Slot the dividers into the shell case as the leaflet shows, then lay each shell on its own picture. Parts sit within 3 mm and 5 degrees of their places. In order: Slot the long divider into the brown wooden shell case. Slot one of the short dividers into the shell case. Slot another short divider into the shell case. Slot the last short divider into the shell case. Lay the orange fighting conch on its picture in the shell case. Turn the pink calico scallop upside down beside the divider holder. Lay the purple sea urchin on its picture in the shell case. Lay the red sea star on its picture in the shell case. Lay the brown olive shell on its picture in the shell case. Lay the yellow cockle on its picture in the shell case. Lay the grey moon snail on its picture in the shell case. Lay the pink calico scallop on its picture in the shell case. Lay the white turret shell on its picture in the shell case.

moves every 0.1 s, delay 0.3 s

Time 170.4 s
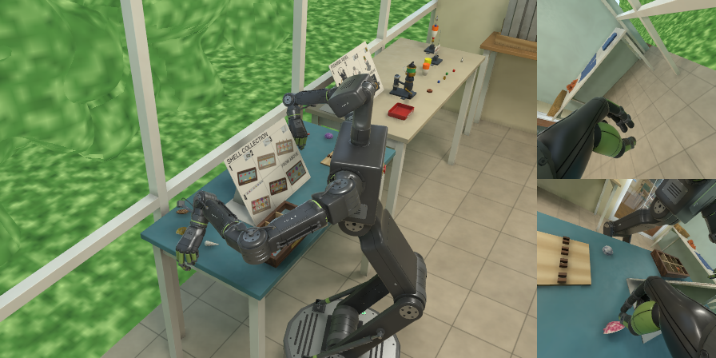C535 R544830780499600501529502404000t515539623i517552624m507544568r490542560l479541554e596760769 L438825581508599487556506583013t515467625i524439626m506439626r490459566l478461559e496774547

Rr500500502l500500502
Rm500500502
Rr500499501
Rl501499501
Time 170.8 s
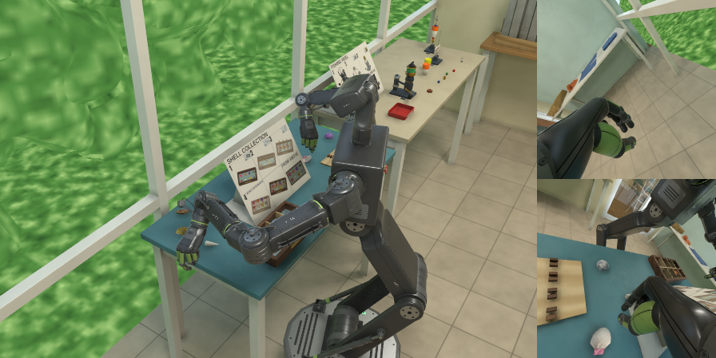C535 R553827771498600501522501402000t515537624i516557626m506544572r490541564l478540558e609757767 L438825580507599487556506583013t515467625i524439626m506439626r490459566l478461559e496774547

hold
hold
R499499501501504498500t500494500i499506500
R498500502501509495500t500485500i499515500
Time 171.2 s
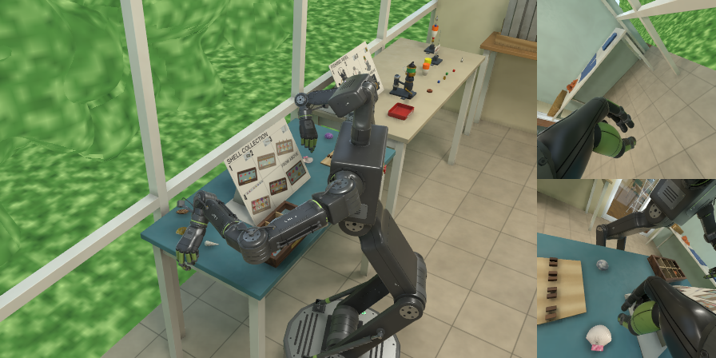C535 R553828771499600500522501402000t515537624i516557626m506543574r490540566l478539559e609757768 L438825581507599487556507583013t515467625i524439626m506439626r490459566l478461559e496774547

R497500504501514493500t500486500
R497501506501518491500
R496501507500521490500
R496501507500521489500
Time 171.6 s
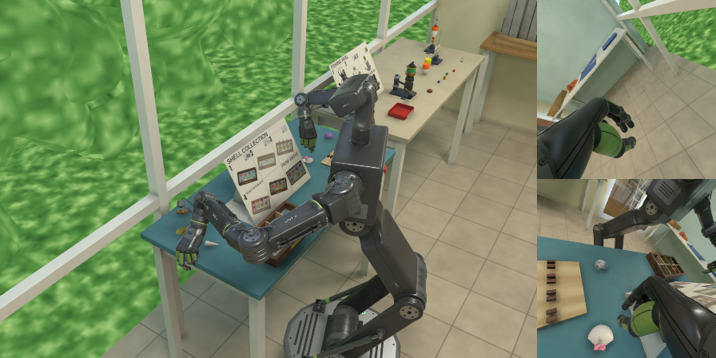C535 R553828772502600501515501401006t515532624i515562626m506544574r490540566l479539560e608757768 L438825581508599487556507583013t515467625i524439626m506439626r490459566l478461559e496774547

R496501508499521489500
R497502508498521490500
R497504508497520490500
R497506508496520490500
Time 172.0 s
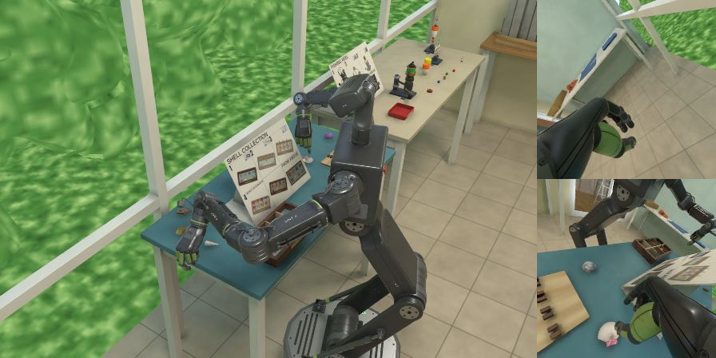C535 R551829775517598498486500401021t515522624i515572626m506544574r490540566l479539560e604759768 L438825581507599487556507583013t515467625i524439626m506439626r490459566l478461559e496774547

R497508508496521491500
R497509508496521492500
R498510508494520492500
R498511509493520492500
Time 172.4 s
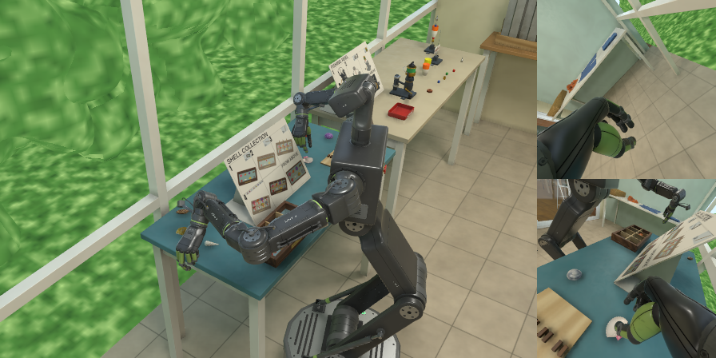C535 R550831779530594485455500411021t515522624i515572626m506544574r490540566l479539560e599761769 L438825581507599487556507583013t515467625i524439626m506439626r490459566l478461559e496774547

R498512509493521493500
R498512509493520494500
R499509507494517495500
R500507505496513496500
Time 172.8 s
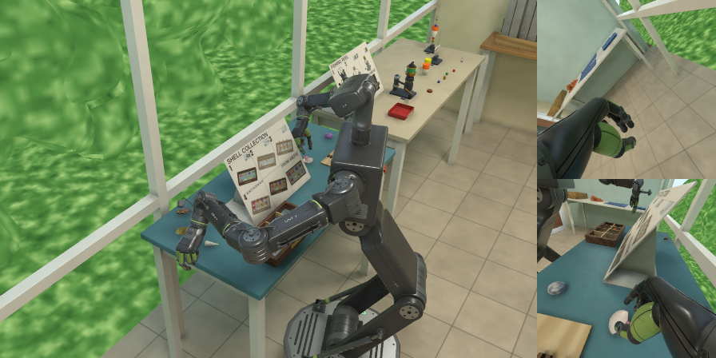C535 R549835782534587465429499429021t515522624i515572626m506544574r490540566l479539560e593765769 L438825581507599487556507583013t515467625i524439626m506439626r490459566l478461559e496774547

R500504502497508498500
R500502500498504499500
hold
hold
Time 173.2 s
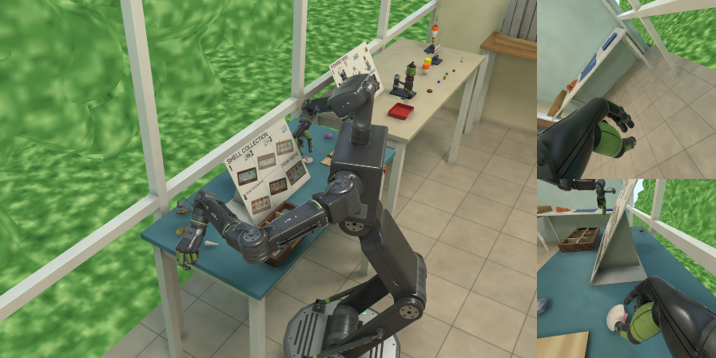C535 R548840785529581449413500450021t515522624i515572626m506544574r490540566l479539560e588771768 L438825581508599487556507583013t515467625i524439626m506439626r490459566l478461559e496774547

hold
R501499499500500501500
R501502499
R501504499500501501500
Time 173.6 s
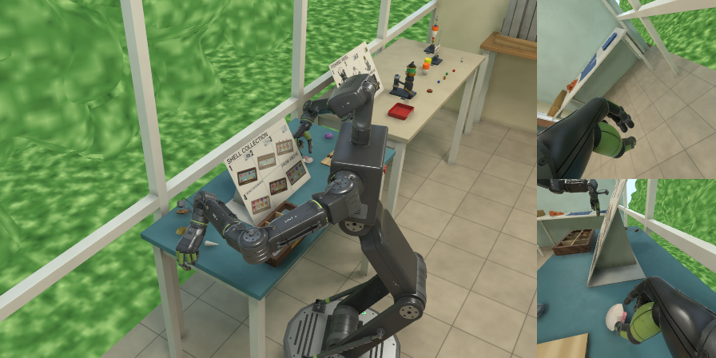C535 R548841786528579446411500453021t515522624i515572626m506544574r490540566l479539560e587772768 L438825581508599487556507583013t515467625i524439626m506439626r490459566l478461559e496774547

R501504499499501502500
R501504499
R501505499500500501500e496511498
R500504499500500502500e496511498
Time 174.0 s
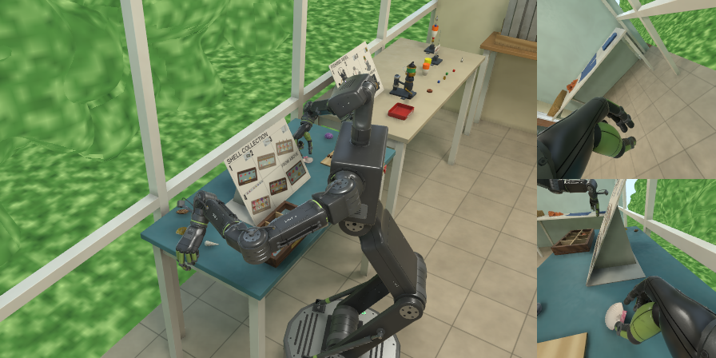C535 R548842786526579445411498454021t515522624i515572626m506544574r490540566l479539560e586773768 L438825581508599487556507583013t515467625i524439626m506439626r490459566l478461559e496774547

R501504499e496511498
R501504499499500501500e492510496
R501504499499501501500e493509497
R500501499e497505498
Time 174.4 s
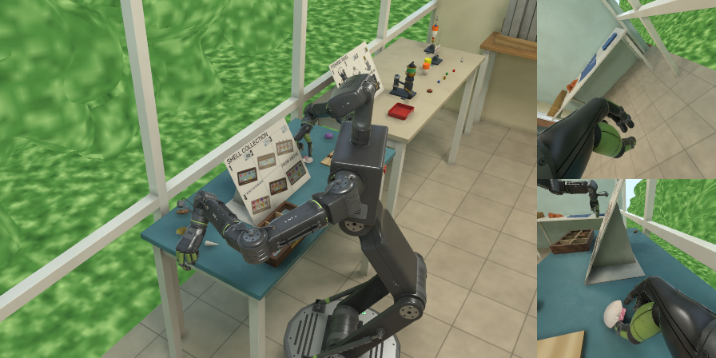C535 R548845786524580445411496454021t515522624i515572626m506544574r490540566l479539560e585777767 L438825581508599487556507583013t515467625i524439626m506439626r490459566l478461559e496774547

Re498502500
hold
hold
R501498498t500509500i500490500
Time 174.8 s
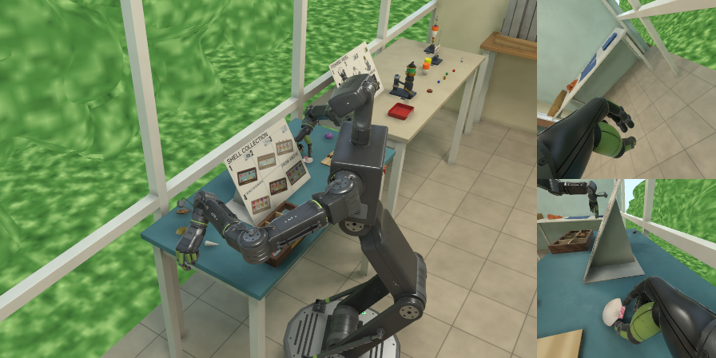C535 R547847786523579444411494455021t515522624i515572626m506544574r490540566l479539560e583780766 L438825581507599487556507583013t515467625i524439626m506439626r490459566l478461559e496774547

Rt500513500i500487500
Rt500503500i500496499
Rt501506499i501493498m500500498r500501498l500501498
Rt501507498i501492497m500500497r500500497l501500497
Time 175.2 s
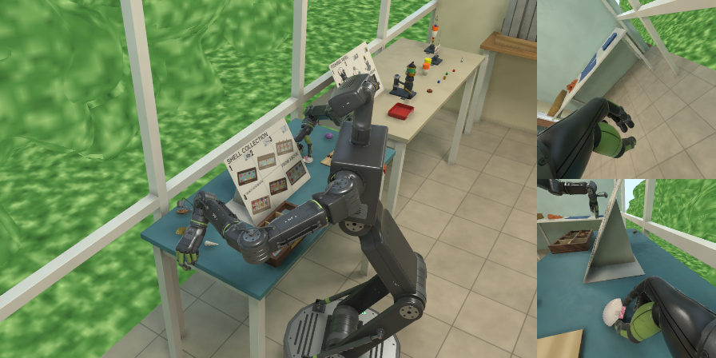C535 R548847786523579444411494455015t515526624i515567626m506544574r490540566l479539560e583780766 L438825581508599487556507583013t515467625i524439626m506439626r490459566l478461559e496774547

Rt501509498i501493498
Ri501494498m500500497r500500497l501500497
Rm500500497r500500497
Rt499499501i499502502m500500503r500500503l500500503
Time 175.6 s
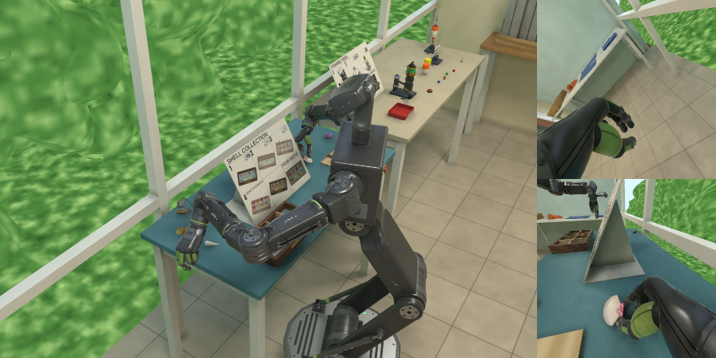C535 R548847786523579444411494455004t515532624i516559624m506544572r490540564l479539558e584780766 L438825581508599487556507583013t515467625i524439626m506439626r490459566l478461559e496774547

hold
Rt499497501i499504501
Rt501505499i501496499m500500499r500501500l500501500
Rt500501500i500498500m500500501r500501500l500500501
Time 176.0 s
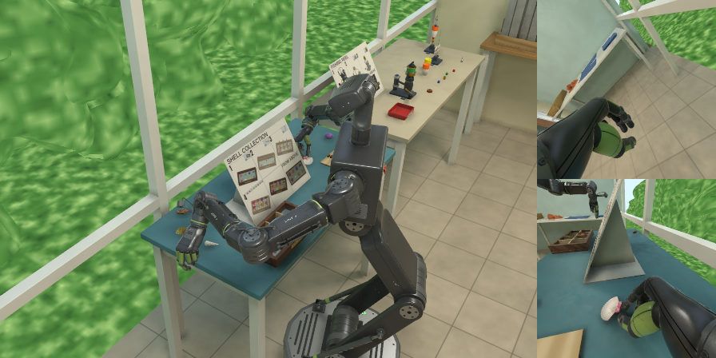C535 R548847786523579444411494455000t515536623i516558625m506543572r490540563l479539557e584780766 L438825581508599487556507583013t515467625i524439626m506439626r490459566l478461559e496774547

Rt501504499i501495499m500500499r500500499l500500499
R500498499t500498500i500501500
R499497500t500485502i499515502m499500500r500499500
R499495501500499500500t499471502i498529502m500500501r500500501l500500501
